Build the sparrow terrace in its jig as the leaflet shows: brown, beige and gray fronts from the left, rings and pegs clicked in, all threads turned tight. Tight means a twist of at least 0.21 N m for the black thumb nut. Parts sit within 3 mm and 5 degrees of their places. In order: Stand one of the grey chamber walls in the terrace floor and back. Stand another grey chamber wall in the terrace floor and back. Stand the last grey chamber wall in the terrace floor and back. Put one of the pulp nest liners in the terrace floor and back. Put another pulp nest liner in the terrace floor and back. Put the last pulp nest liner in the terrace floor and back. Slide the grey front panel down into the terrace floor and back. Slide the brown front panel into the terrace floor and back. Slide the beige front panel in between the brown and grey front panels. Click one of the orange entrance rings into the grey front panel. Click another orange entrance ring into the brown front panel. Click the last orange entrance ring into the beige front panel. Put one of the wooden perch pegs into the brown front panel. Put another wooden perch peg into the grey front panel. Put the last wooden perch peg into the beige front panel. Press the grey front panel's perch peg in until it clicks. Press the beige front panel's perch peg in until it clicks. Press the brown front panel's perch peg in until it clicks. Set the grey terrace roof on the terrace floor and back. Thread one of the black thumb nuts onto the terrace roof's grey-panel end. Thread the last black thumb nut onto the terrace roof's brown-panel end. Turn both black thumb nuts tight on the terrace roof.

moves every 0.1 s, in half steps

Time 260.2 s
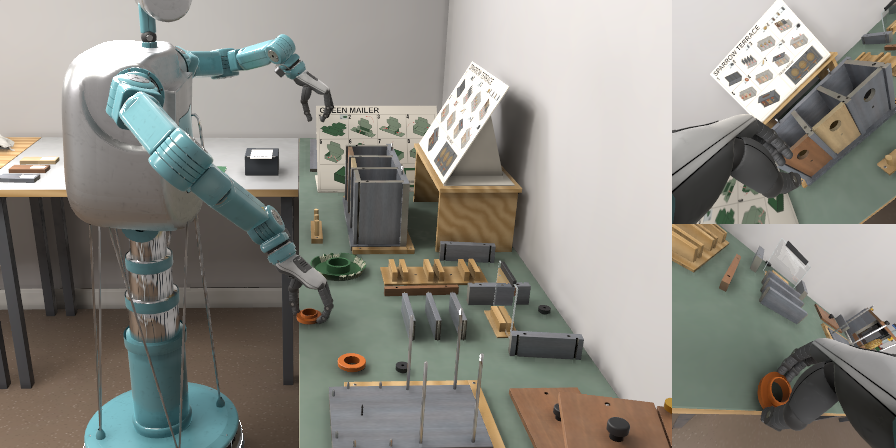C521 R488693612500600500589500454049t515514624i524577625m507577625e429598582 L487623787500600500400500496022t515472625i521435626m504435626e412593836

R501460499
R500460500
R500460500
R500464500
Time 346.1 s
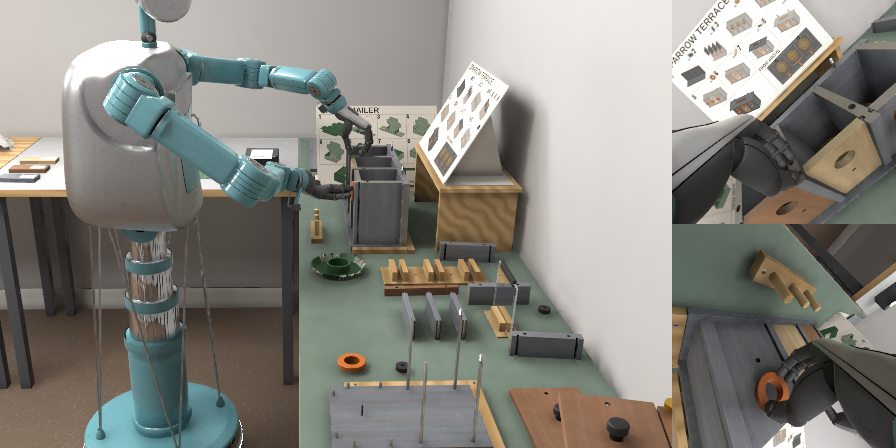C521 R510661730600500505496550586039t515523624i524576625m507578625e452627640 L518646776500600500400500496015t515468624i523438625m507438625e435597821

Rt500478500i500516500m500512500
Rt500487500i500508500
Rt500497500i500502500m500502500
Ri500499500
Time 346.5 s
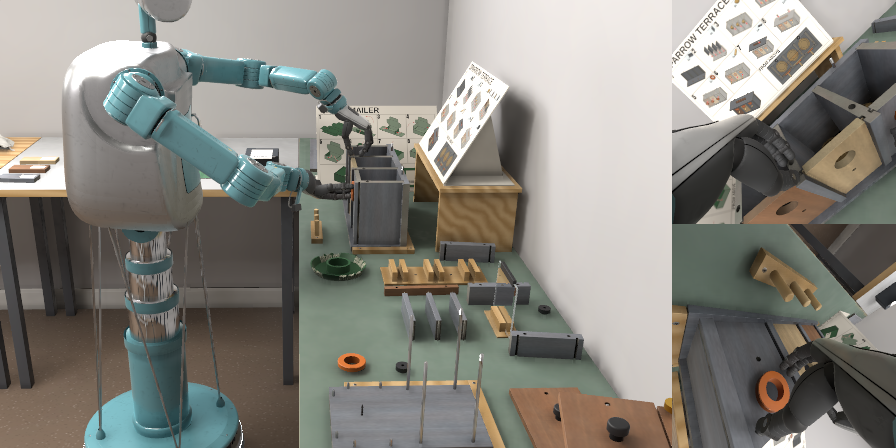C521 R511661730600500505496550586071t515503624i524590625m507590625e452627640 L518646776500600500400500496015t515468624i523438625m507438625e435597821

hold
R497500500
R492500500
R489502500e501498499
R483502500
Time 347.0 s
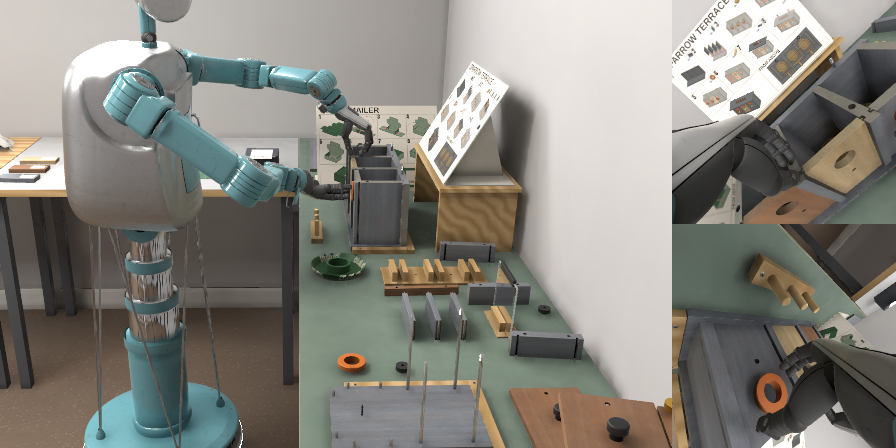C521 R509661730600500505496550586071t515504624i524589625m507590625e452627640 L518646776500600500400500496015t515468624i523438625m507438625e435597821

R477498500
R475500497
R475500497
R482500499
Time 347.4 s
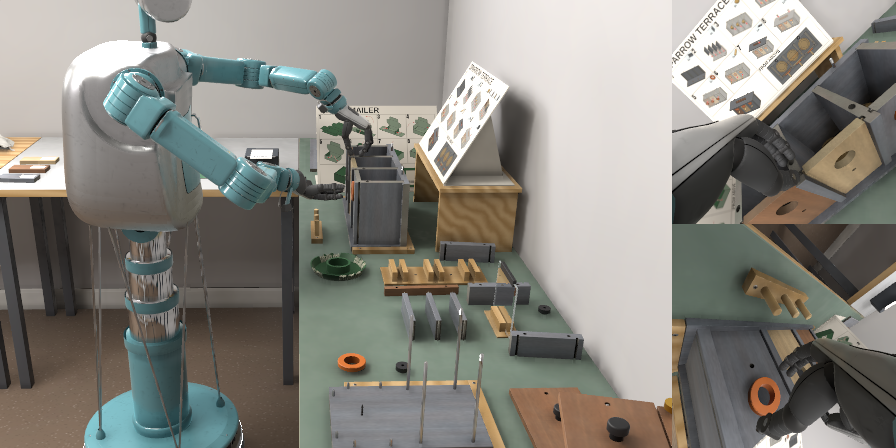C521 R504661729600500505496550586071t515504624i524589625m507590625e451628639 L518646776500600500400500496015t515468624i523438625m507438625e435597821

R490500501
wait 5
R499500501
hold
hold
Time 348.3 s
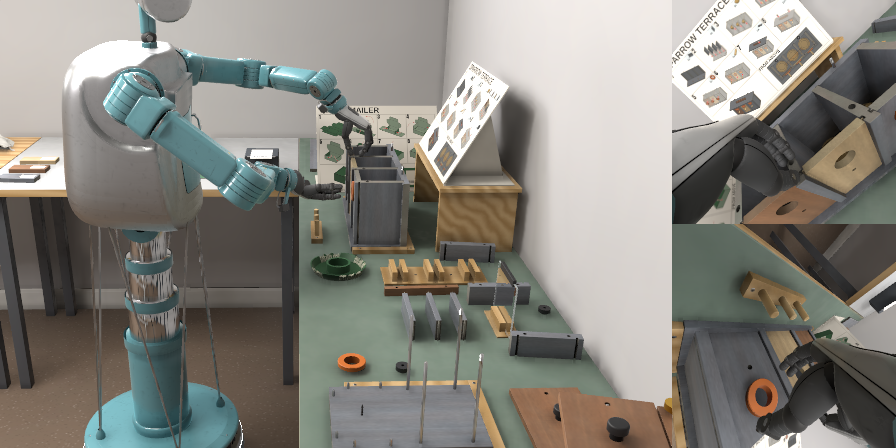C521 R503661729600500505496550586071t515504624i524589625m507590625e451628639 L518646776500600500400500496015t515468624i523438625m507438625e435597821

hold
R479494493506502503500 L499478501t500506500i500494500m500494500
R460484480511504509500 L499458501t500512500i500488500m500488500
R476464456524510518500 L499450499t500517500i500483500m500483500
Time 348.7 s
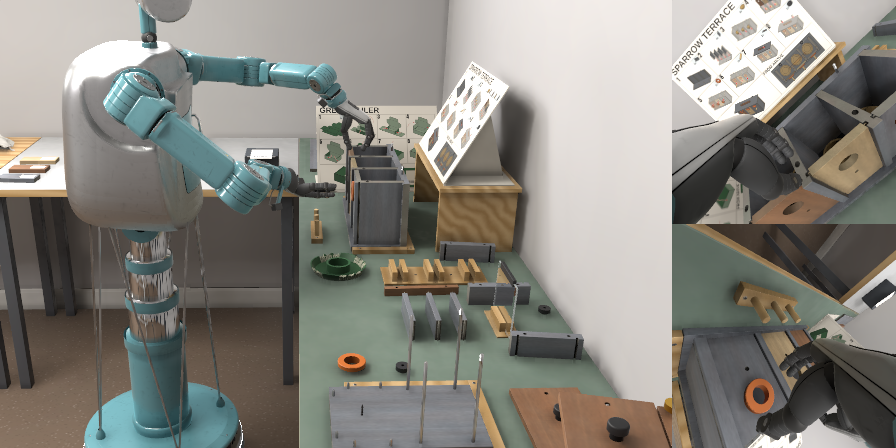C521 R498659727600504503495545589071t515504624i524589625m507590625e450629636 L517641777500600500400500496030t515476624i523431625m507430625e435596821

R504444436537516528500 L500458497t500518500i500482500m500482500
R523436426542520534500e499472425 L501476499t500517500i500483500m500483500
R524434425544520535500 L500490500
R524432425545520534500
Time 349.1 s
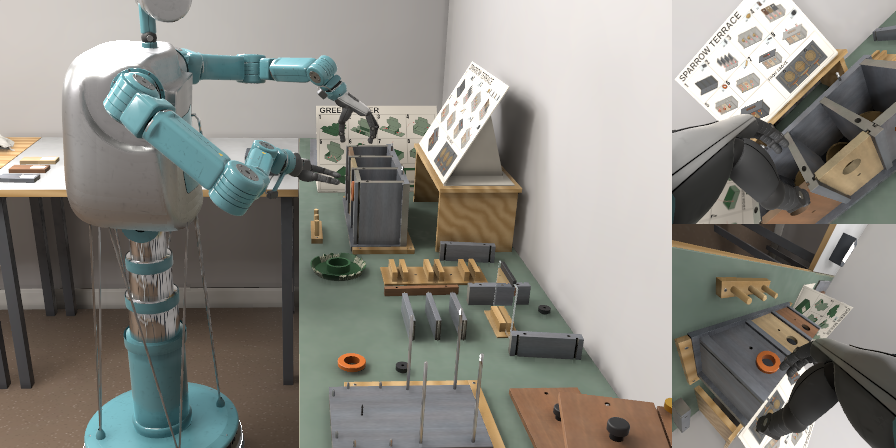C521 R501648713596526495500519598071t515504624i524589625m507590625e449625621 L518636776500600500400500496066t515493624i523412626m507412625e436594821

R523432424545520534500 Lt500503500
R524434422545520534500
R526434424544520535500
R524436422544520535500
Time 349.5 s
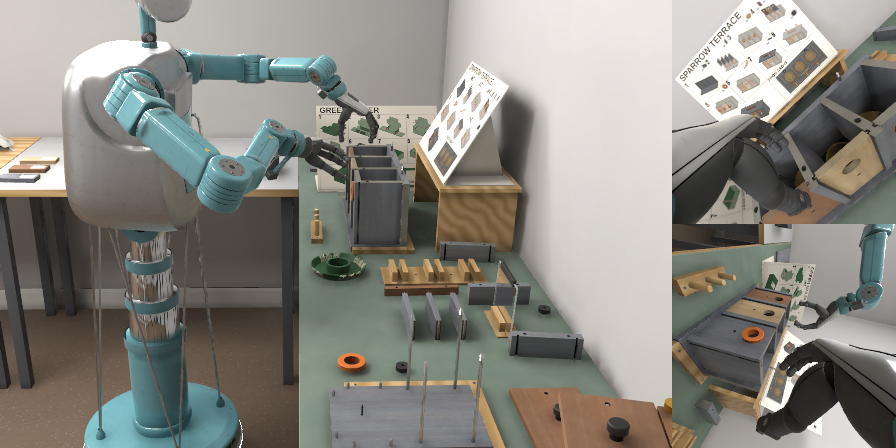C521 R506634695584555495516485598071t515504624i524589625m507590625e445617606 L517636776500600500400500496070t515496624i523411626m507411625e436594821

R523438421542522534500e475452435
R516448419540526534500
R507458419535532533500
R496472419530538533500
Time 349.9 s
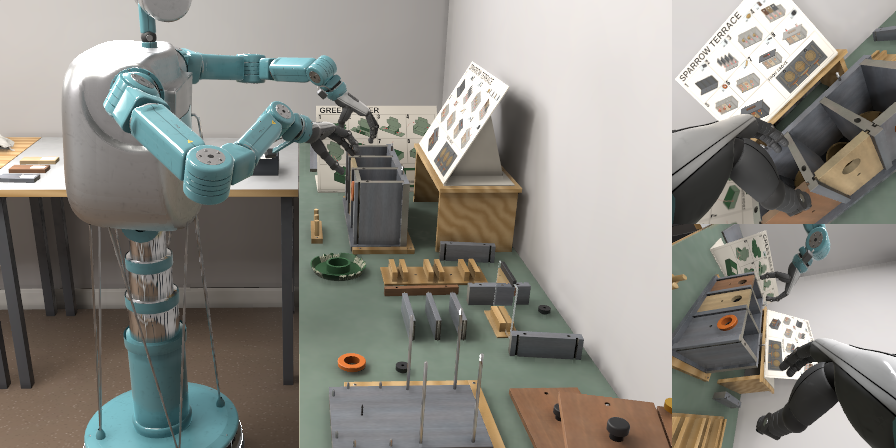C521 R508624678567574498541466584071t515504624i524589625m507590625e439609594 L517636776500600500400500496070t515496624i523411626m507411625e436594821

R487482419525542534500
R482492422520544534500
R479496422517546534500
R479498422517546534500
